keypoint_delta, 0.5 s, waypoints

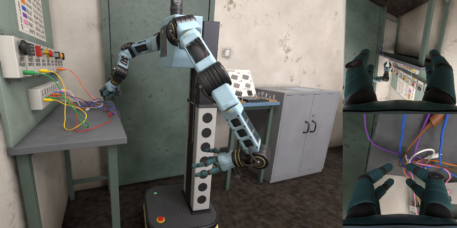R -409 197 1241, -55 72 43, -62 0 -78, 26, tips 18 -21 131, 19 21 131, -19 21 131, -19 -21 131. L 140 378 732, -76 39 52, -52 12 -85, 112, tips 19 66 131, 19 -66 131, -19 -66 131, -19 66 131. Base. Camera 1101, 1 24 97, 100 -2 0

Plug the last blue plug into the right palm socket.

R502529496496495503496495503t500500499i500500500m500500500r500500500 L500500500500500500500500500t500500500r500500500 B500500500
